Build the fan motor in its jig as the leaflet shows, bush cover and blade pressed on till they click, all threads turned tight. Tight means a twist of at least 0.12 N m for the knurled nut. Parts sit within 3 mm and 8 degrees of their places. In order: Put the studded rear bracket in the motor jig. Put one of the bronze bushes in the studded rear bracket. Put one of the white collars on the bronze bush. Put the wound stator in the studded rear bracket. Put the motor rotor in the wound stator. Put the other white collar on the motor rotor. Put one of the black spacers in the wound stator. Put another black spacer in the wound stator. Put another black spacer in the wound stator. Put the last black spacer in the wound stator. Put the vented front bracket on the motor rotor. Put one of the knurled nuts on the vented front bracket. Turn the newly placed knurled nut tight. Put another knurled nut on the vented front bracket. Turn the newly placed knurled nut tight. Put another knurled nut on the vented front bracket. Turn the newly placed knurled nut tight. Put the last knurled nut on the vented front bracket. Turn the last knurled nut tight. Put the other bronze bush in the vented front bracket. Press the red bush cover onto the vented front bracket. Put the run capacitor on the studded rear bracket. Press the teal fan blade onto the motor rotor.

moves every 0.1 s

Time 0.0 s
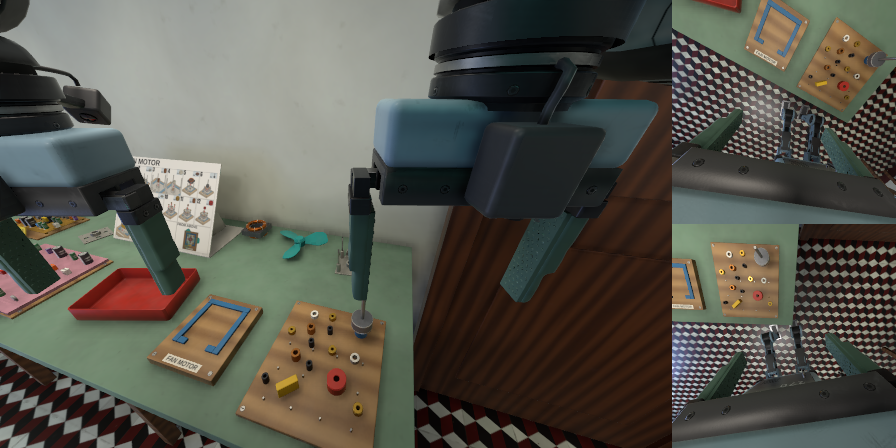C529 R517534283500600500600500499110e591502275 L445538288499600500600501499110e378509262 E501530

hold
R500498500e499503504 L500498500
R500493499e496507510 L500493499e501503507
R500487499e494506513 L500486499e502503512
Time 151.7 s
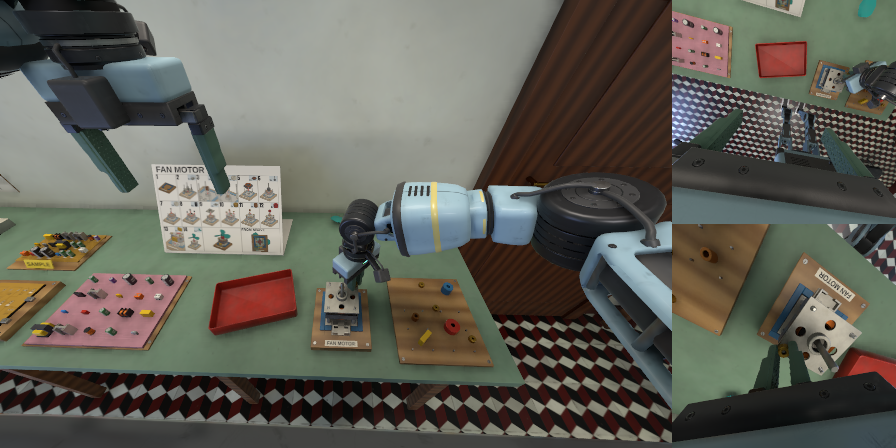C542 R509628333500600500421499439014e576547304 L447540310499600500600501497110e383520285 E502542

R500500500500556500500e498495501
R500500501500556499500
R500500501501555499500
R500500501501556499500
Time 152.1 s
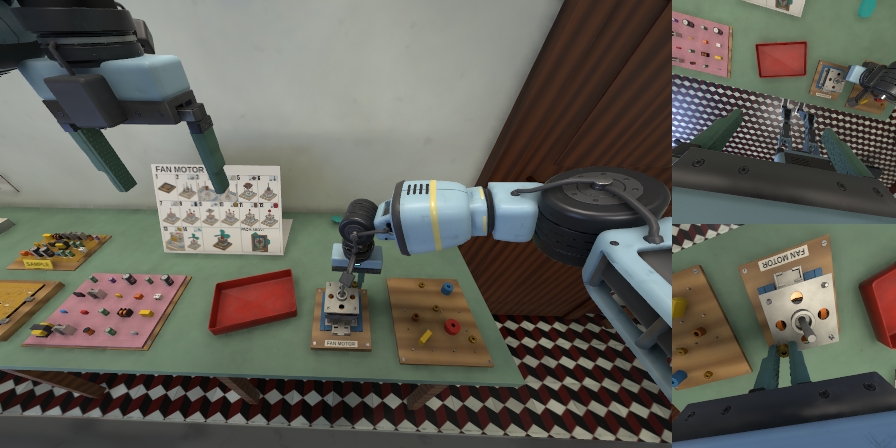C542 R509628333500600500402500519014e575545304 L447539310499600500600501497110e383520285 E502542

R500500500501556500500
R500500500501555500500
R500500500500555500500e497495500
R500500500500556500500
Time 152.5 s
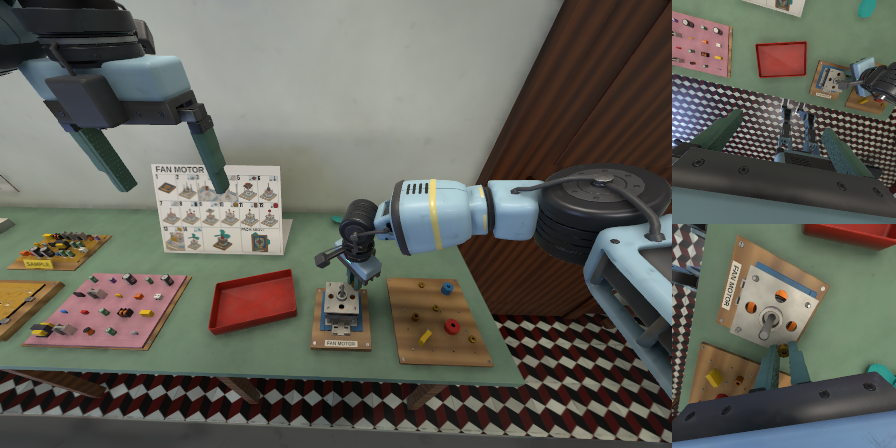C542 R509628333500600500449500586014e575544304 L447539310499600500600501497110e383520285 E502542

R500500500500556500500
R500500500500552499500
R500500500500532499500
R500500500500511500500
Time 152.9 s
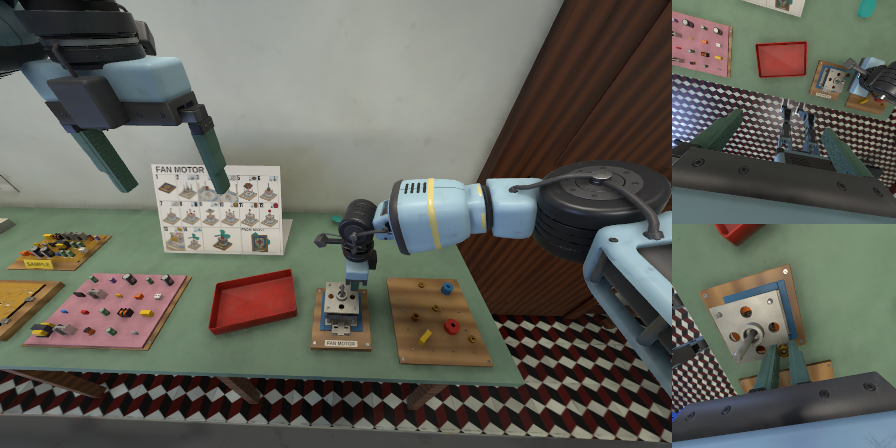C542 R509628333500600500507500600014e574543304 L447540310499600500600501497110e383520285 E502542

hold
hold
R500500500500500500510
R500500500500500500509
hold
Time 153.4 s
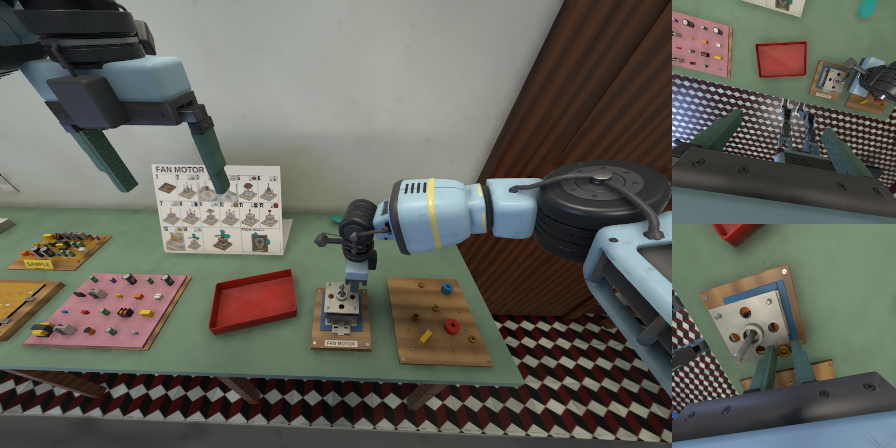C542 R509628333500600500507500600023e574543304 L447540310499600500600501497110e383520285 E502542

hold
R500500500500487500500
R500500500500465500500
R500500500500450500500
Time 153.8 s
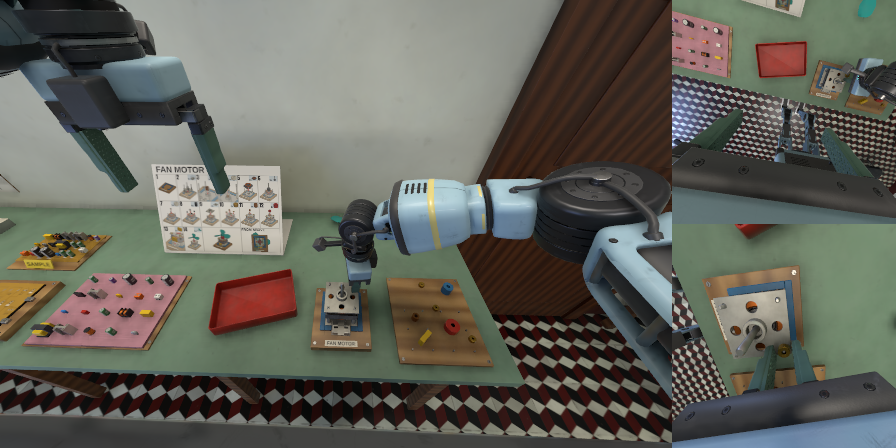C542 R509628333500600500482500598023e574544304 L447540310499600500600501497110e383520285 E502542

R500499500500445501500
R500500500499444500500e501500500
R500501500499444500500
R499500500500445500500
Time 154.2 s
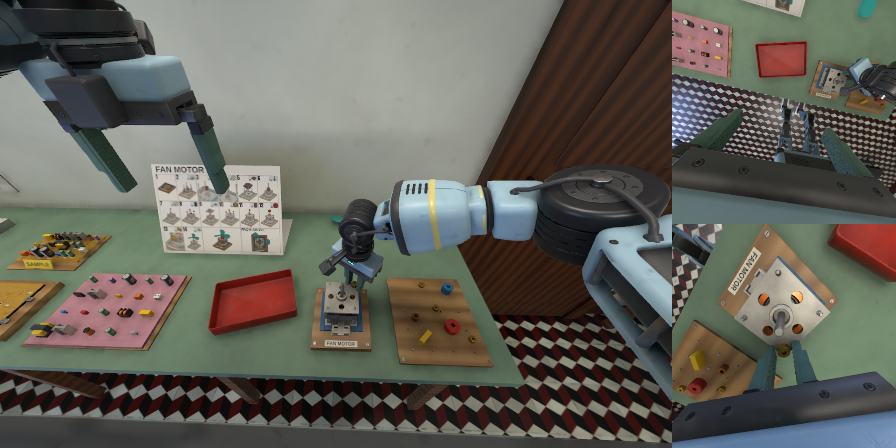C542 R508628333500600500415500552023e574544304 L447539310499600500600501497110e383520285 E502542

R500499500500445500500
R500500500500444500500
R500500500500444501500
R500500500499444500500
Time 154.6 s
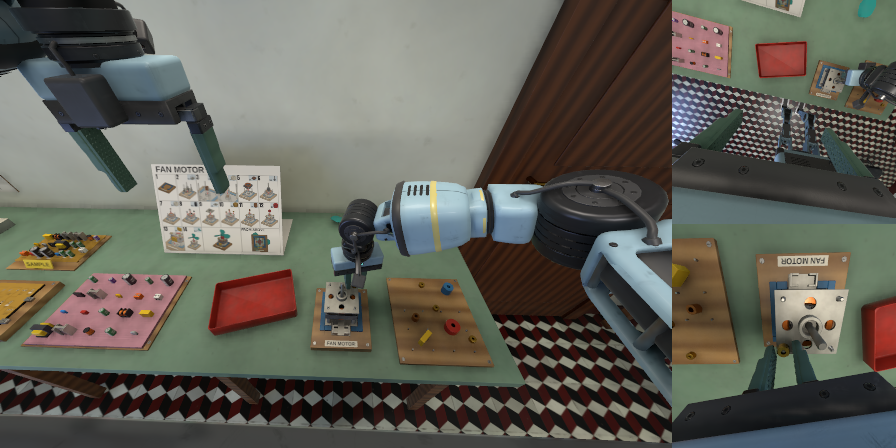C542 R508627333500600500404500471023e575546304 L447539310499600500600501497110e383520285 E502542

R500500500499445500500e499499500
R500500500500445500500
R500500500500445500500
R500500500499444500500
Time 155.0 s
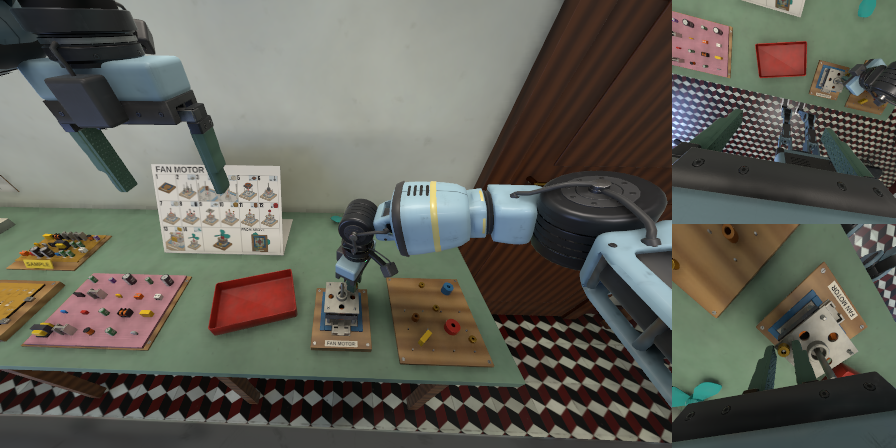C542 R508628333500600500458500409023e575547304 L447539310499600500600501497110e383520285 E502542

R500500500499444501500
R500500500500445501500
R501501500500445500500
R500500500500444500500e499499500
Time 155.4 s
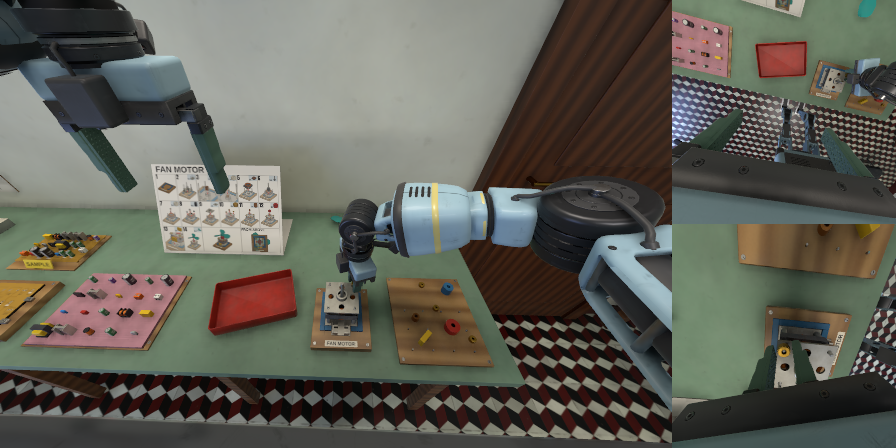C542 R509628333500600500540500408023e576548304 L447539310499600500600501497110e383520285 E502542

R500500500499445500500
R500500500499445500500
R500501500499444500500
R500499501500444500500
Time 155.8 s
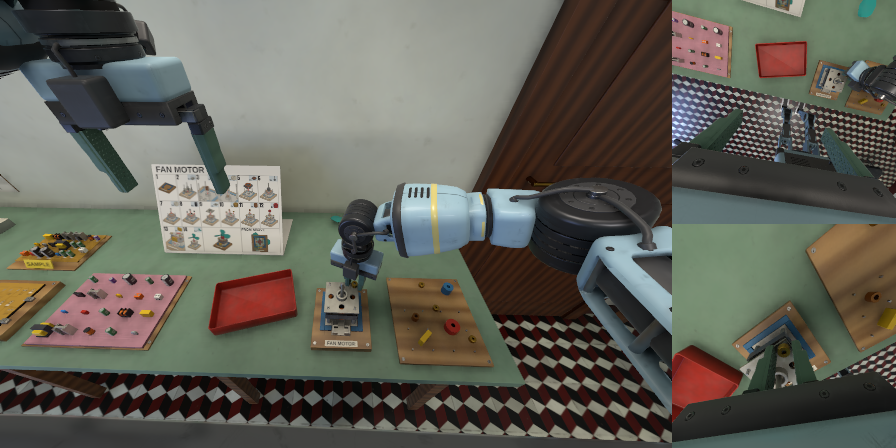C542 R509628333500600500595500469023e576549304 L447540310499600500600501497110e383520285 E502542

R500499500500444500500
R500500500500445500500e500498500
R500501500499445500500
R500500500499457500500
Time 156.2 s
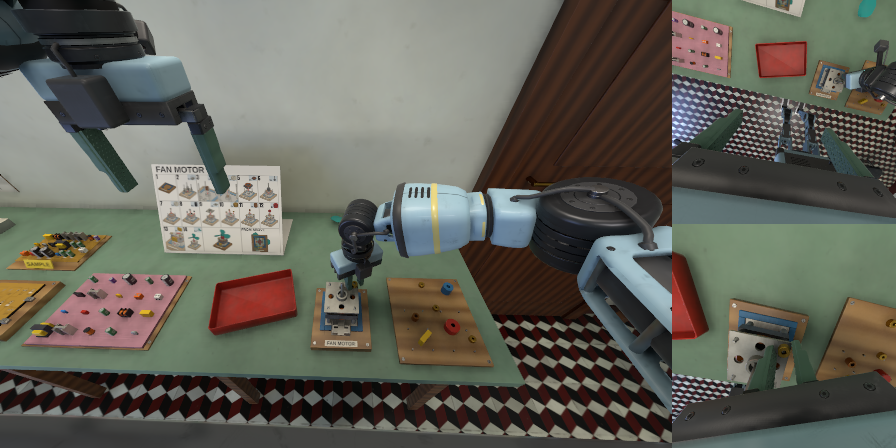C542 R509628333500600500586500551023e576548304 L447540310499600500600501497110e383520285 E502542

R500500500500479500500
hold
hold
R500500500500501500487
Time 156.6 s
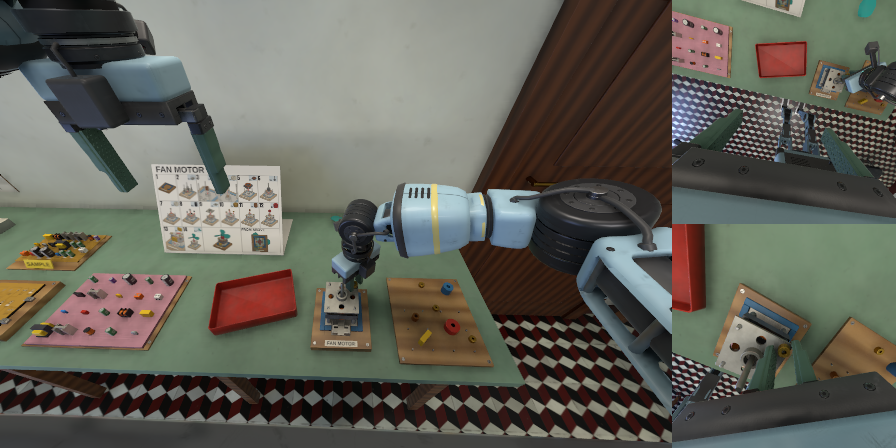C542 R509628333500600500575499566023e576549304 L447540310499600500600501497110e383520285 E502542

hold
hold
R500500500500500500494
R500500500500504500500
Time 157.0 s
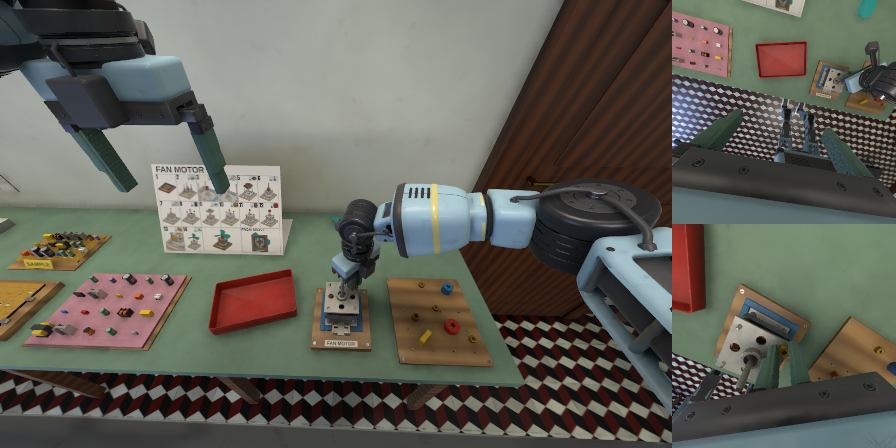C542 R509628333500600500576500565014e576549304 L447540310499600500600501497110e383520285 E502542

R500500500500523500500
R500500500500544500504
R500500500500553500500e500497500
R500500500500555500500
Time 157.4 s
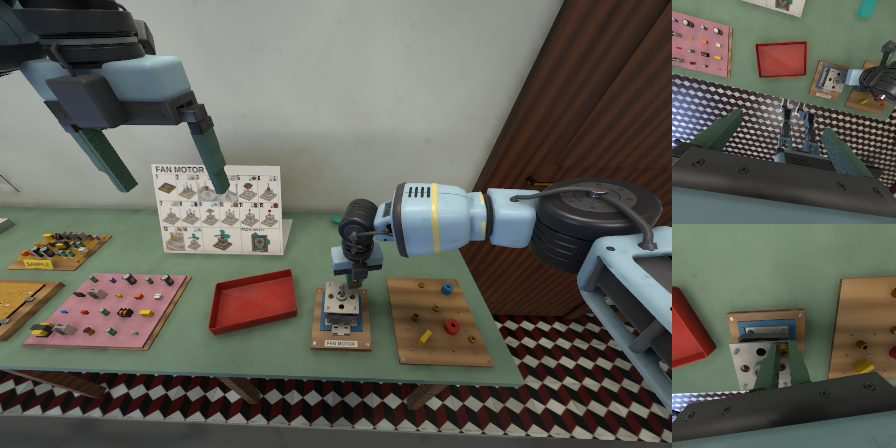C542 R509628333500600500600500506014e576548304 L447540310499600500600501497110e383520285 E502542

R500500500501556500500
R500500500501556500500
R500500500500555500500
R500500500500556500500e499497500
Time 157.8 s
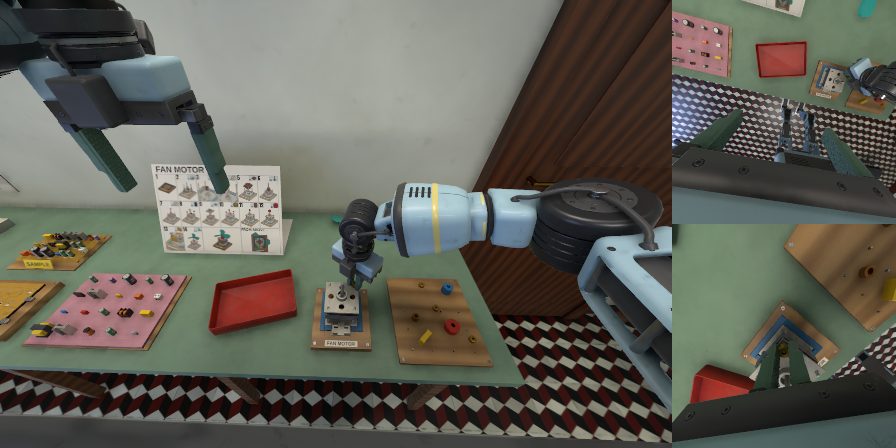C542 R509628333500600500570500429014e576548304 L447539310499600500600501497110e383520285 E502542

R500500500500556500500
R500500500500555499500
R500500500500555499500
R500500500500556500500e499496501
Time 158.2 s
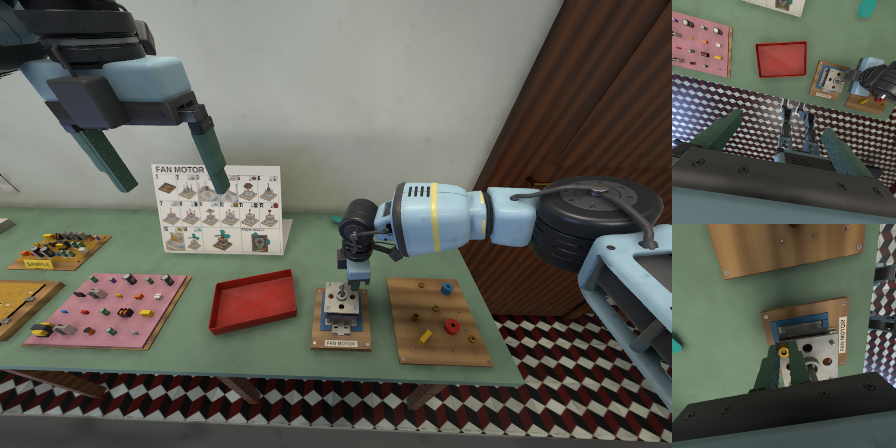C542 R509628333500600499493499400014e576548304 L447540310499600500600501497110e383520285 E502542

R500500500501555500500
R500500500501555499500
R500500500500556499500
R500499500500556500500
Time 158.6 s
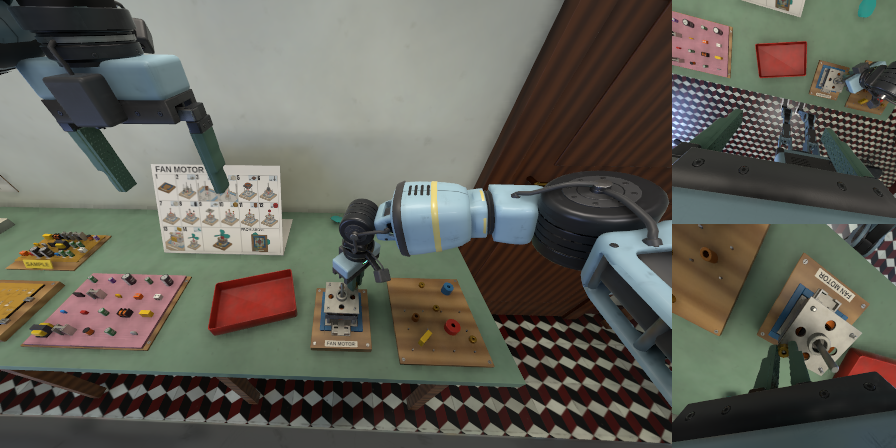C542 R509628333500600499421499439014e575546304 L447539310499600500600501497110e383519285 E502542

R500499500501556500500
R500499500501555499500e498495500
R500499500500555500500
R500499500500556500500
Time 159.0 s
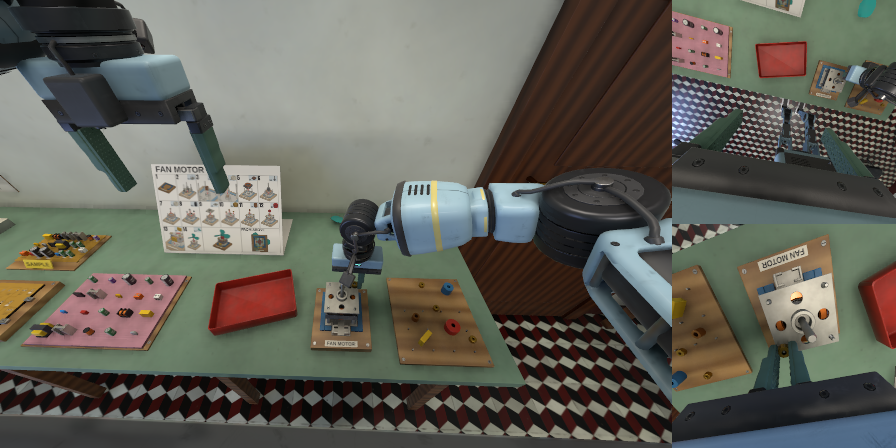C542 R509628333499600500402499519014e575545304 L447539310499600500600501497110e384519285 E502542

R500499500500556499500
R500499500500555499500e497494500
R500499500500555499500
R500499500500555499500
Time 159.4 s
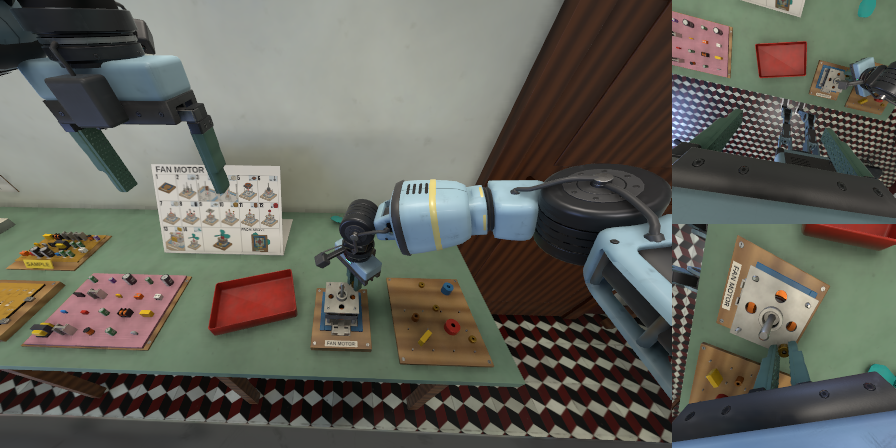C542 R509628333500600500449500586014e575544304 L447539310499600500600501497110e383520285 E502542

R500499500501556499500
R500499500501552499500
R500499500500532500500
R500499500500511500500
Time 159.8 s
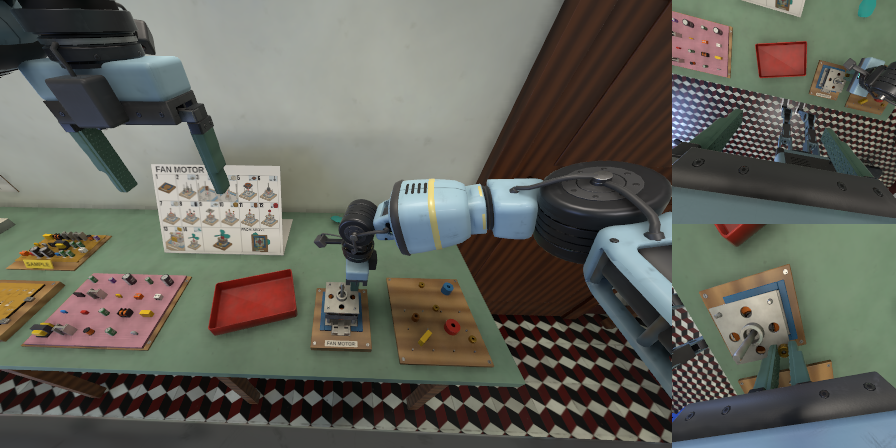C542 R509628333500600500507500600014e574543304 L447540310499600500600501497110e383520285 E502542

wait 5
R500498500
hold
hold
R500498500500500500510
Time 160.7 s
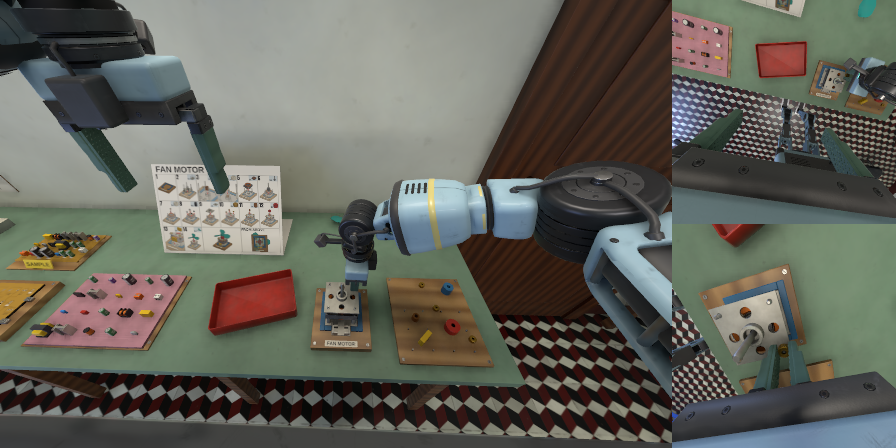C542 R509628333500600500507500600015e574543304 L447539310499600500600501497110e383520285 E502542

R500498500500500500509
hold
hold
R500501500500487500500e499498500
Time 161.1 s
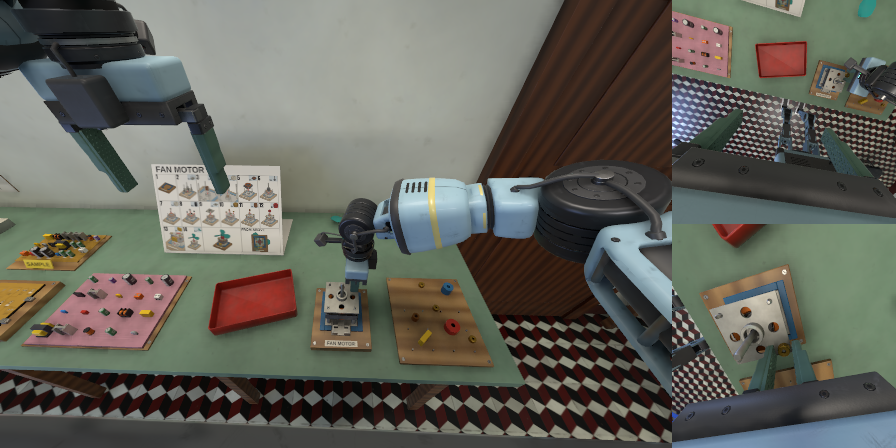C542 R509627333500600500504500600023e574543304 L447540310499600500600501497110e383520285 E502542

R500501500500465500500
R500500499500449500500
R500500499499444500500
R500500500499444500500
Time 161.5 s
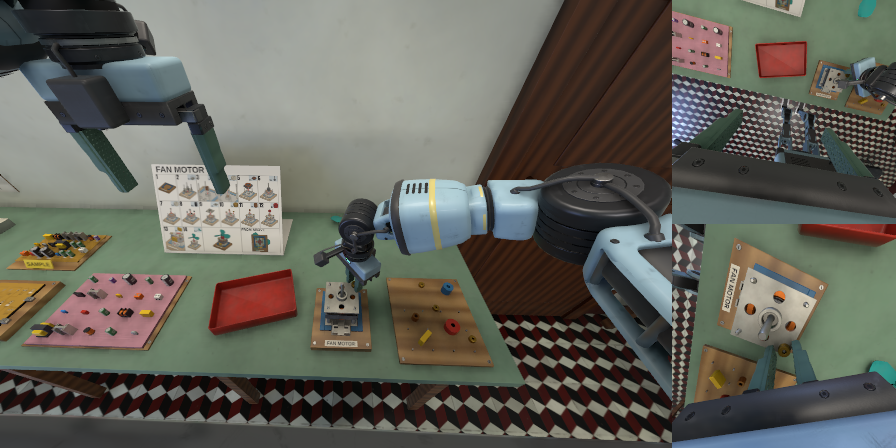C542 R508627333500600500435500576023e574544304 L447540310499600500600501497110e383520285 E502542

R500500500500444500500
R500500500500444501500
R500500500499444501500e501500500
R501500500500444500500
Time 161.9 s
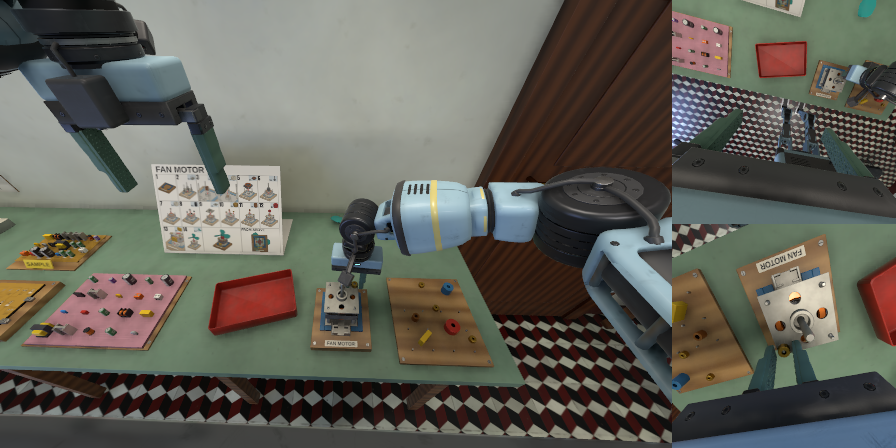C542 R509627333499600499400499501023e575545304 L447539310499600500600501497110e383520285 E502542

R500500501500444500500
R500500500500443500500
R500500500500444500500
R500500500500444500500
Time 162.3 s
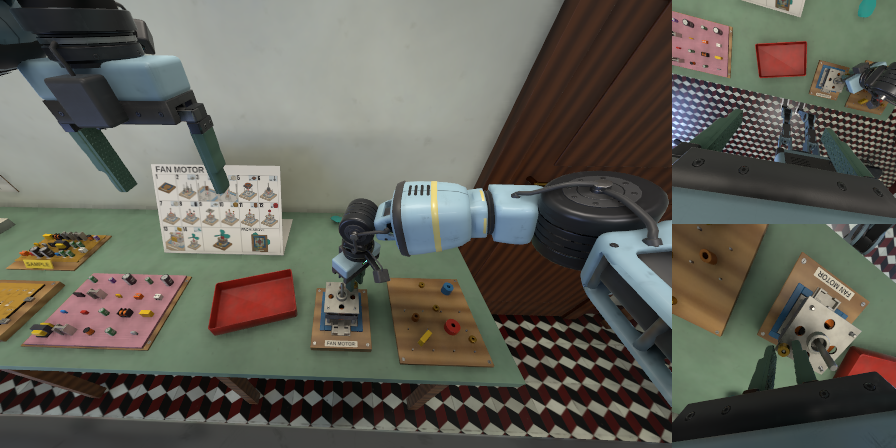C542 R508627333500600500434500425023e575546304 L447539310499600500600501497110e383520285 E502542

R500500500499444500500
R500500500499444500500
R500500500499443501500e500499500
R500500500500443501500
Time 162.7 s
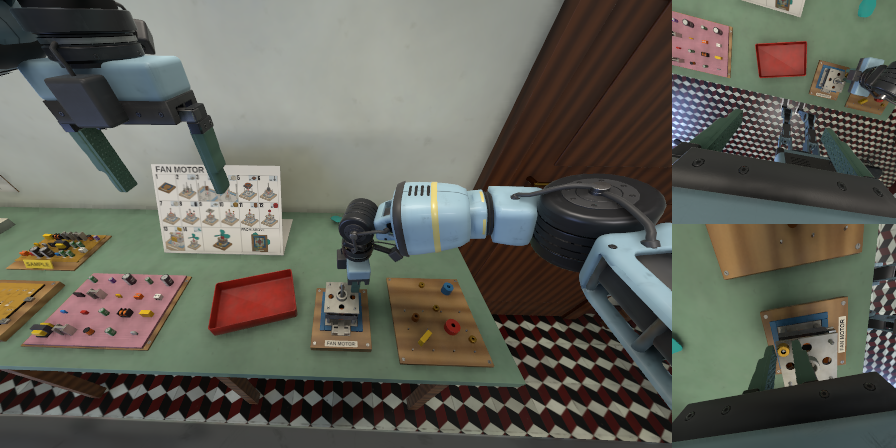C542 R509627333500600499514499401023e576547304 L447539310499600500600501497110e383520285 E502542

R500500500500444500500
R500500500500444500500
R500500500499444500500
R500500500499444500500
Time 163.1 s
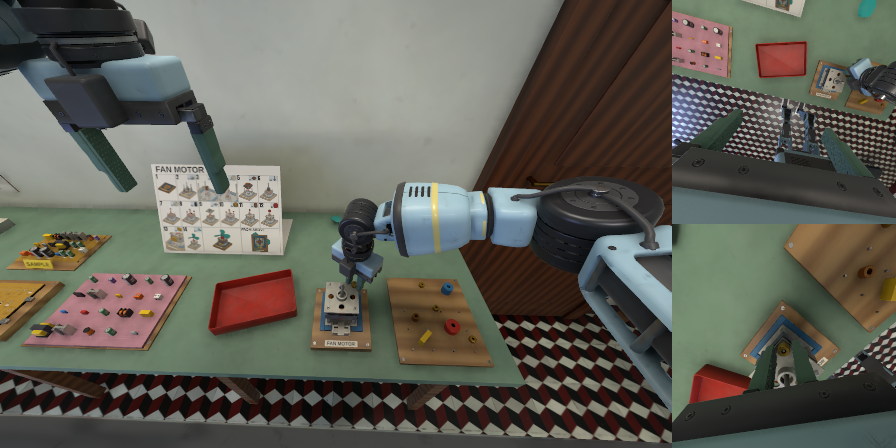C542 R509627333500600499584499445023e576548304 L447539310499600500600501497110e383520285 E502542

R500500500500444500500
R500500500500456500500
R500500500500479500500e500497500
hold
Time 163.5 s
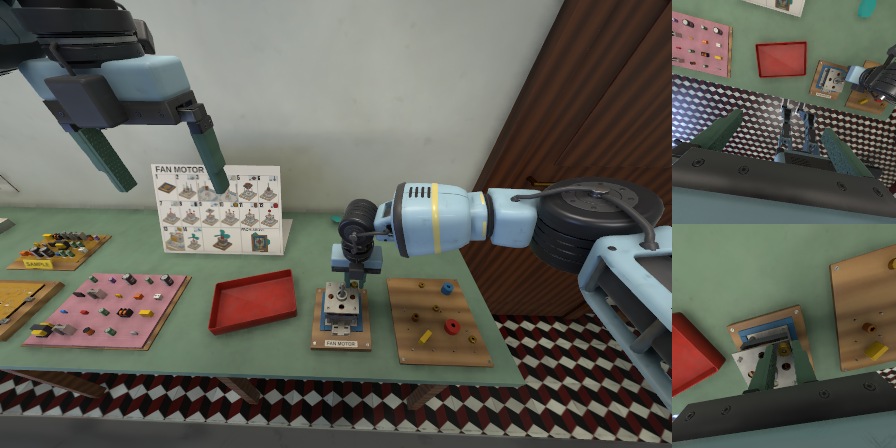C542 R509627333500600500600500493023e576548304 L447539310499600500600501497110e383520285 E502542

hold
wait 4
R500501500
hold
hold
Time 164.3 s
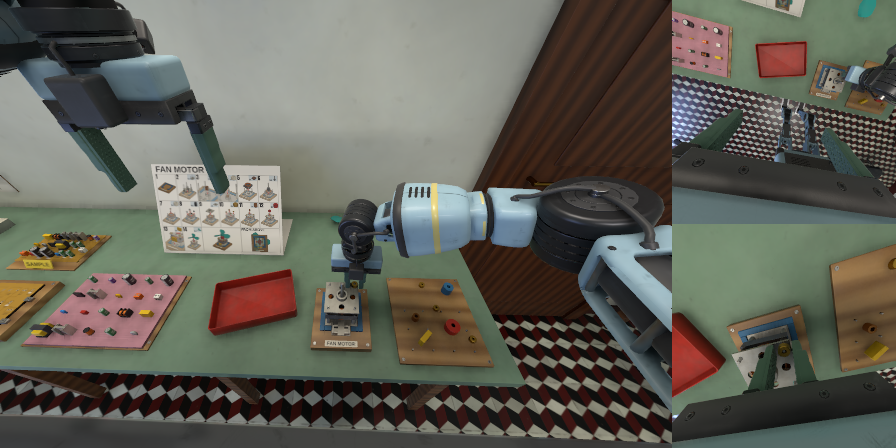C542 R509628333500600500600500493023e576548304 L447539310499600500600501497110e383520285 E502542

hold
R500500500500500500487
hold
hold
R500500500500500500494
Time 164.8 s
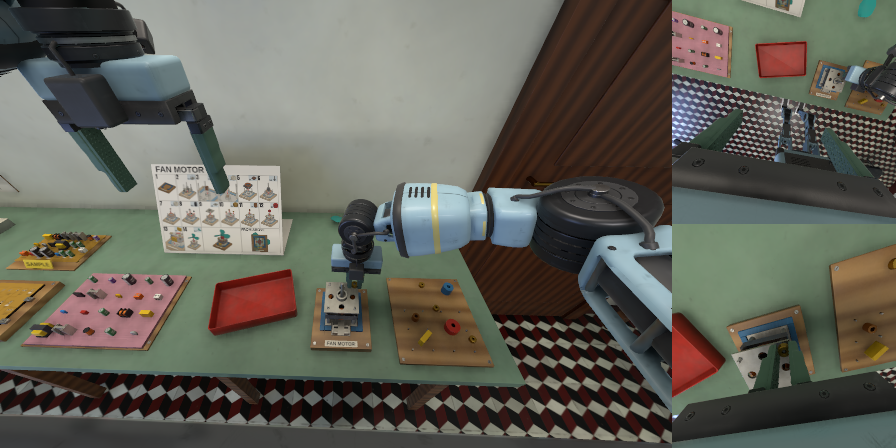C542 R509628333500600500600500493014e576548304 L447539310499600500600501497110e383520285 E502542

R500500500500512500500
R500500500500535500500
R500500500500550500504
R500500500500555500500
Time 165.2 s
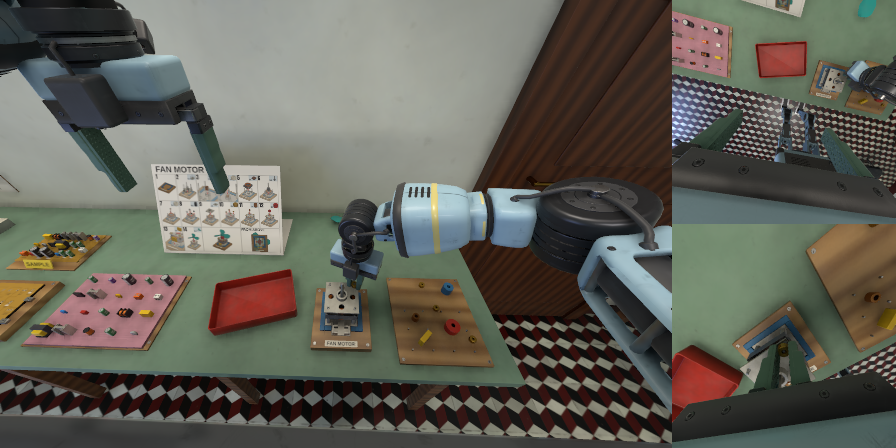C542 R509628333500600500587500450014e576548304 L447539310499600500600501497110e383520285 E502542

R500500501500556500500e499496500
R500500501500555500500
R500500501501555500500
R500500501501556499500
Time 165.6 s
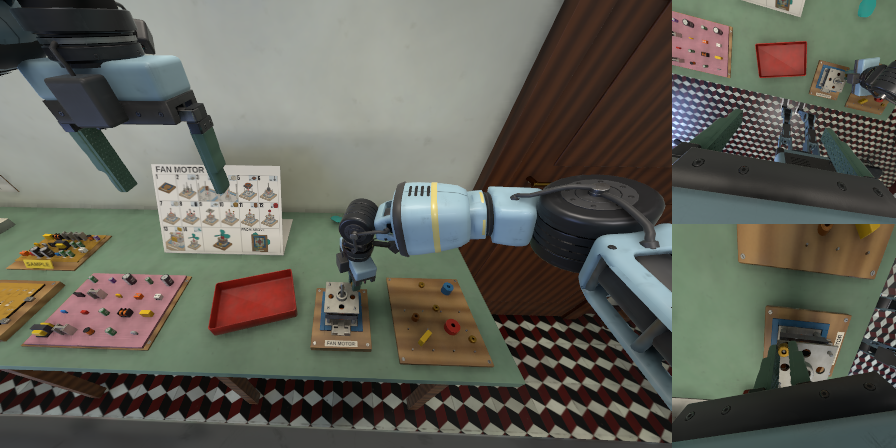C542 R508628333500600499521499402014e576547304 L447539310499600500600501497110e383520285 E502542

R500499501500556499500
R500499501500555500500
R500499500501555500500e500495500
R500499500501556499500
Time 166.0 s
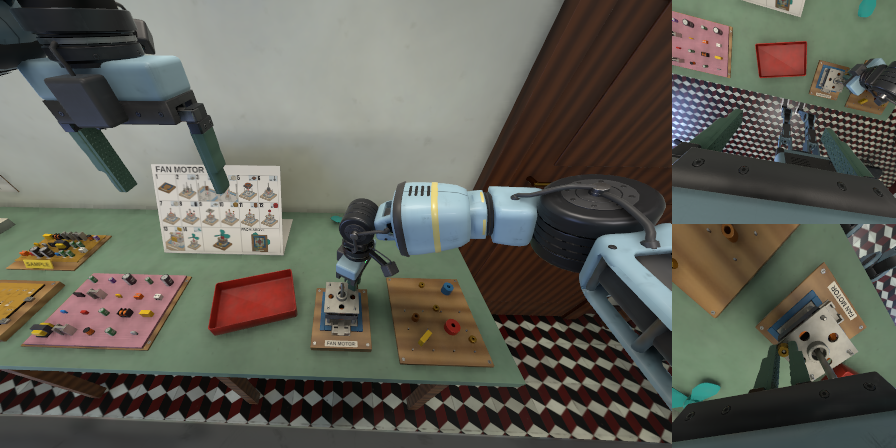C542 R508628333499600499441499420014e575547304 L447539310499600500600501497110e383520285 E502542

R501499500500556499500
R501499500500556500500
R501499500501555500500e499495500
R500499500501555499500
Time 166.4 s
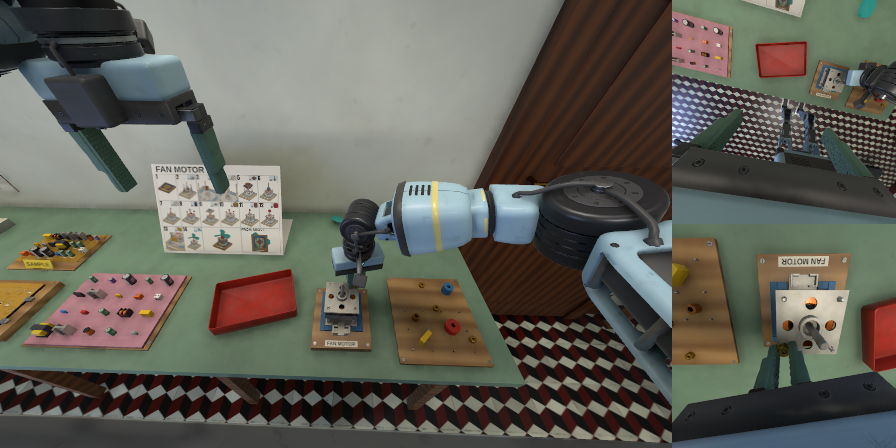C542 R509628333499600500400499491014e576546304 L447539310499600500600501497110e383520285 E502542

R500499500500556499500
R500499500500557500500
R500500500500544500500
R500500500500521500500
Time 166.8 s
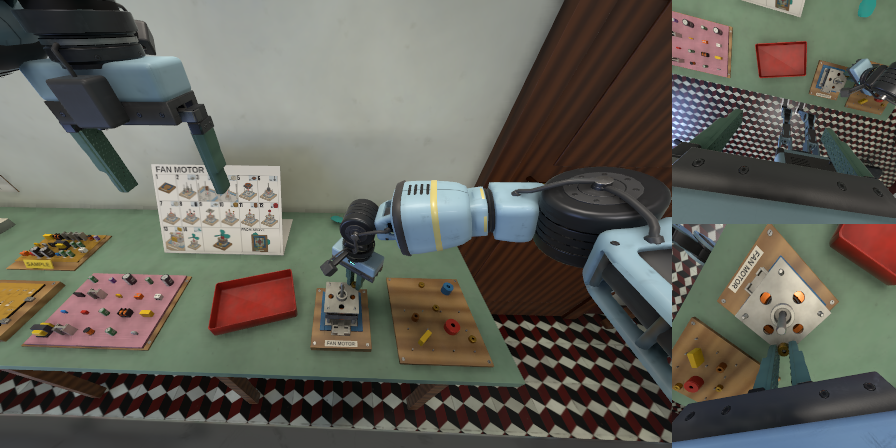C542 R509628333499600500422500563015e575545304 L447540310499600500600501497110e383520285 E502542

hold
hold
R500500499500513500500
R500500499500524500500e498495500
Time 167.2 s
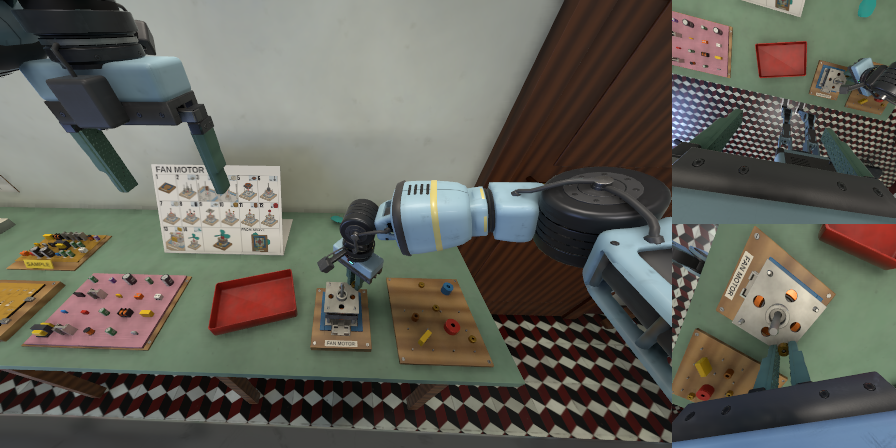C542 R509628333499600500431500572014e575545304 L447540310499600500600501497110e383520285 E502542

R500500500500518500500
hold
R500500500500502500500
hold
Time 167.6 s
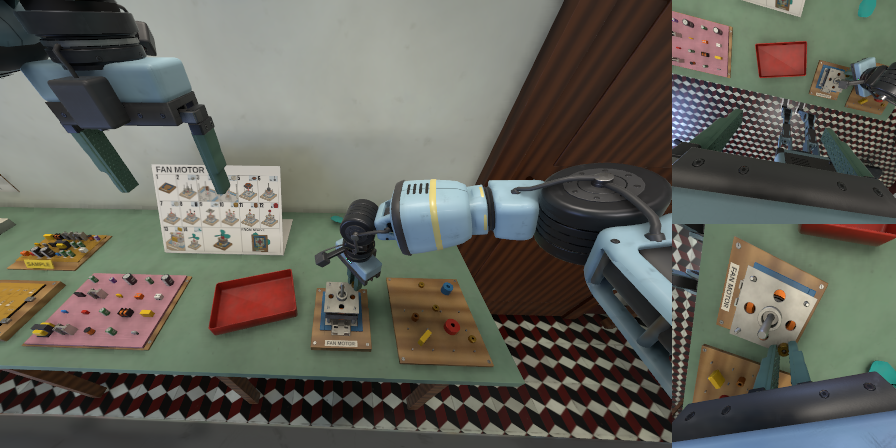C542 R509628333499600500443500582014e575544304 L447540310499600500600501497110e383520285 E502542

hold
R500500500500514500500
R500500500500526500500
R500500500500519500500
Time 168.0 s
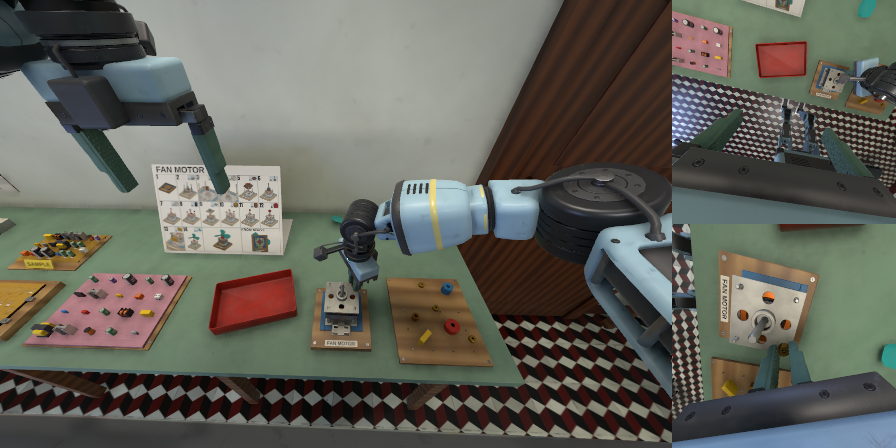C542 R509628333499600500463500593015e575544304 L447540310499600500600501497110e383520285 E502542

R500500500500507500500
hold
hold
R500500500500500500510
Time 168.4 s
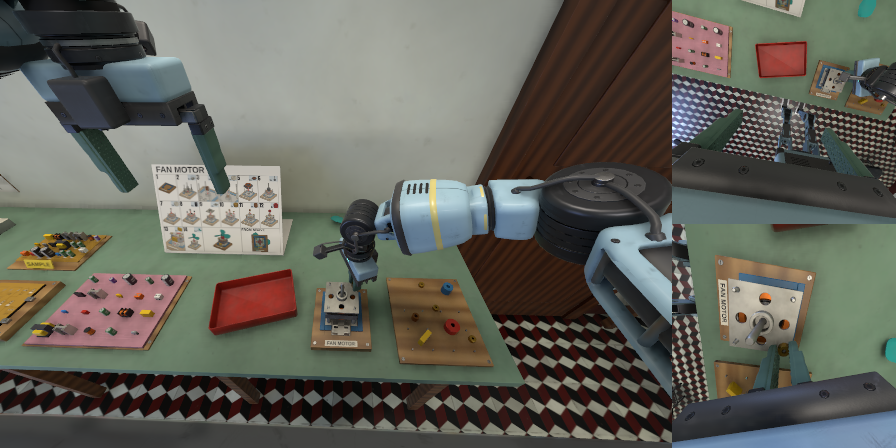C542 R509628333499600500465500594015e575544304 L447540310499600500600501497110e383520285 E502542

R500500500500500500508
hold
hold
R500499500
R500495500
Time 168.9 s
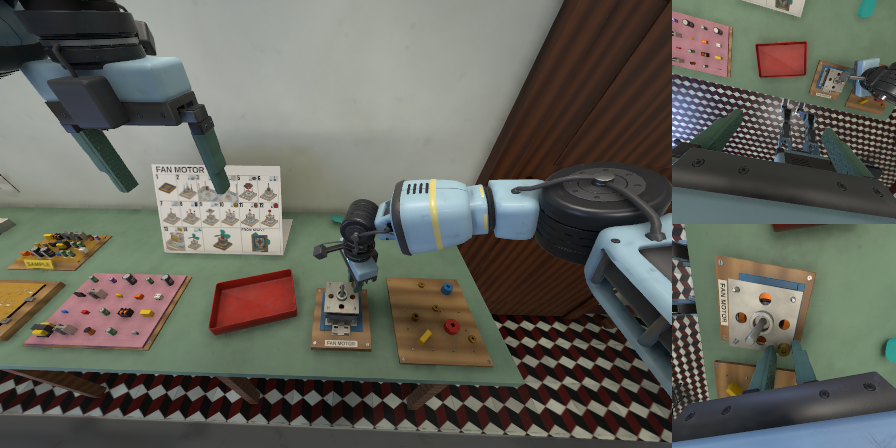C542 R509628333499600500465500594023e575544304 L447540310499600500600501497110e383520285 E502542

R502489501500498500500
R516483504500486500500
R532481508500472500503
R543489511499463500500
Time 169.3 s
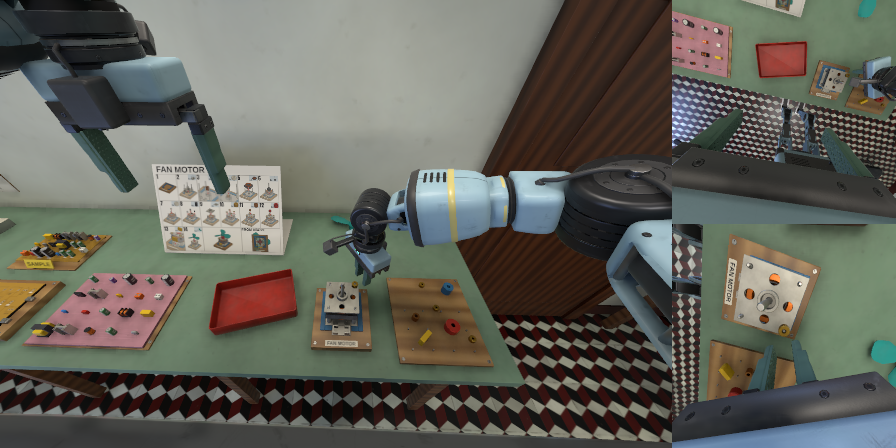C542 R516621335499600500446499584026e582540303 L447540310499600500600501497110e384520285 E502542

R547500512499458500500
R549508512500456500500
R548512512500457500500
R548516512500457500500
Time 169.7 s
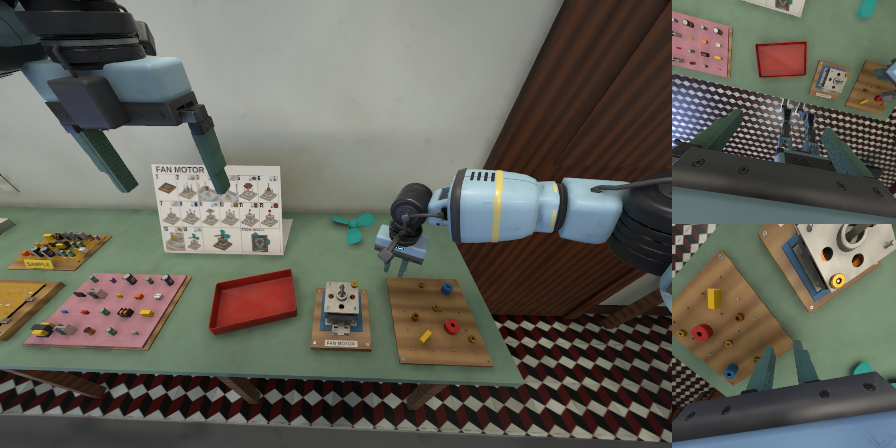C542 R537623341499600500406500534026e596543297 L447540310499600500600501497110e383520285 E502542

R547520512500457500500e522510489
R545524511500459500500e518511491
R541528510500463500500
R530527507500472500500
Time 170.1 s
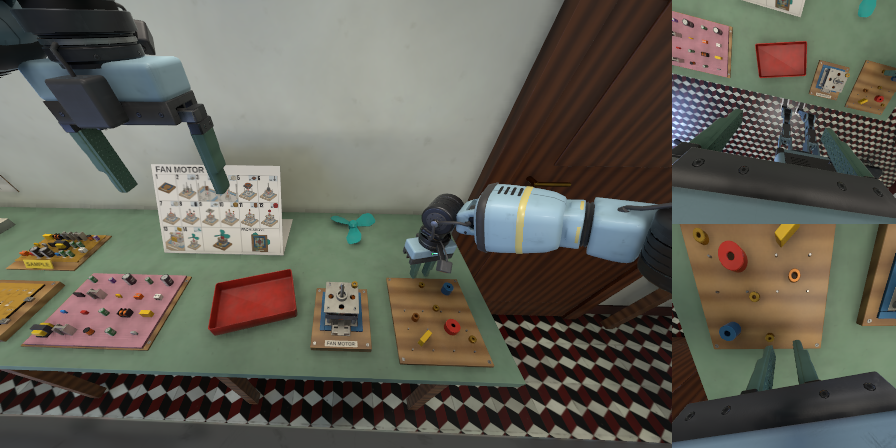C542 R557634346500600499403499474026e604548293 L447539310499600500600501497110e383520285 E502542

R517520505500484500500
R508514502500493500500
R502508501
hold
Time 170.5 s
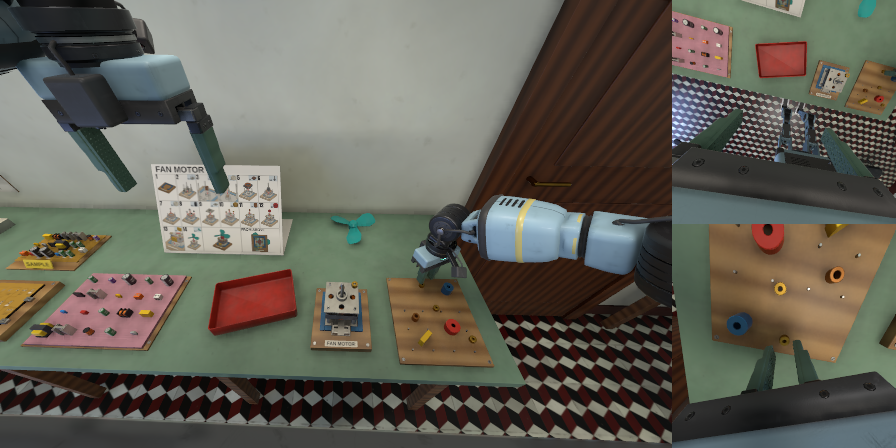C542 R562640347499600499408499460026e605552292 L447539310499600500600501497110e383520285 E502542

hold
hold
R499510499
R499520499
R499519499
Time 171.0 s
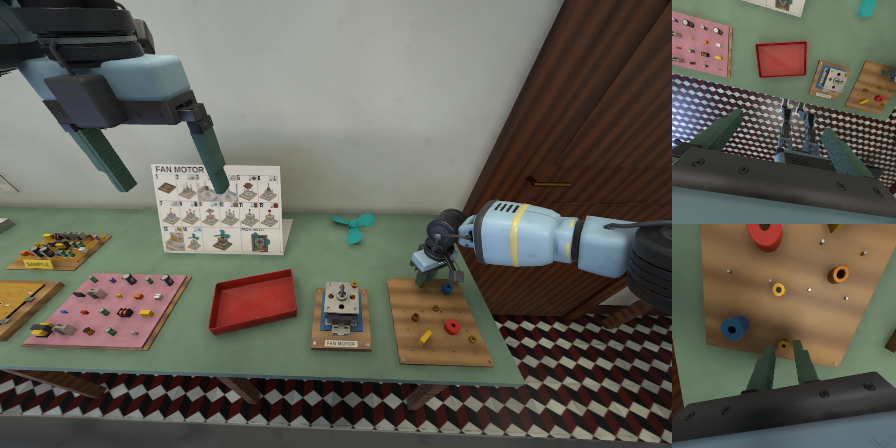C542 R561645347500600499408499460026e604555293 L447539310499600500600501497110e383520285 E502542

R500512501
R500507500
R500504500
hold
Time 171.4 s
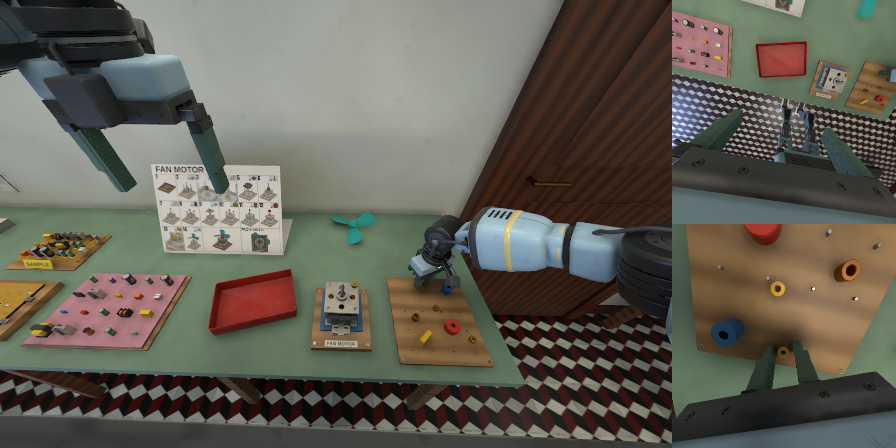C542 R561648347500600500408499460026e603557293 L447539310499600500600501497110e383520285 E502542

R500501500
R500500500500500499485
hold
hold
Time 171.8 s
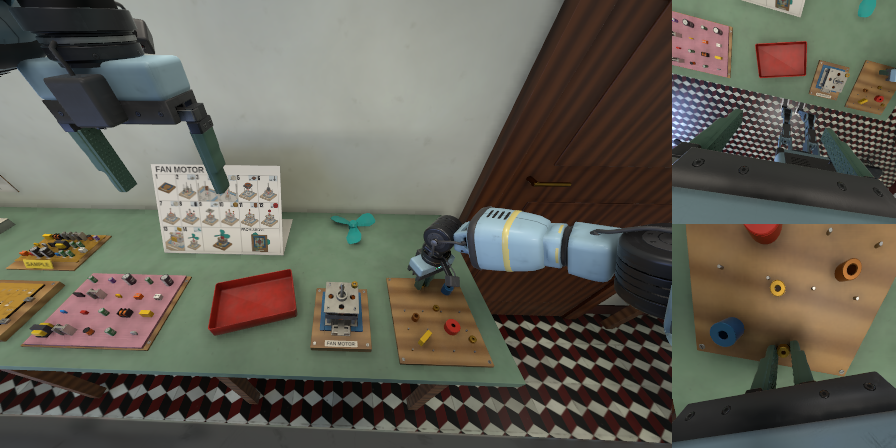C542 R561649347500600500408500460014e603557293 L447539310499600500600501497110e383520285 E502542

hold
hold
R500500500500500500496
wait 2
R500496500
R498490499500497501500
R489478498500483501500
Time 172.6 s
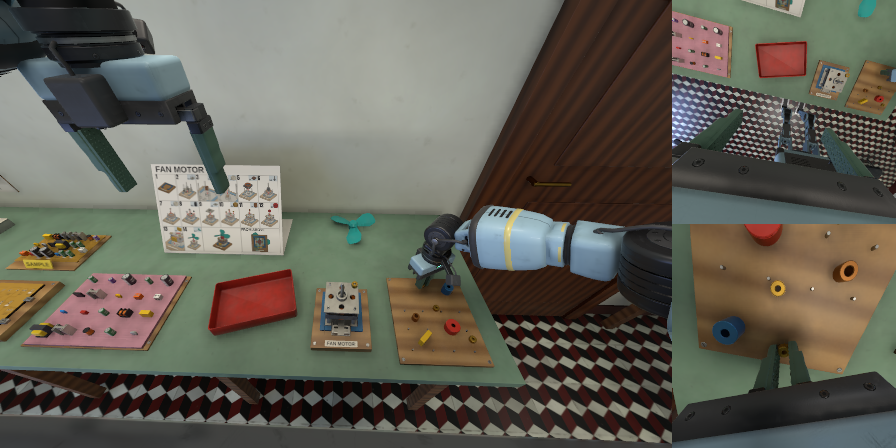C542 R561647347500600500409500458014e603556293 L447539310499600500600501497110e383520285 E502542

R478469496500468500500
R470470495500457500500e491482506
R467476494500451500500e487485508
R466480495499449500500
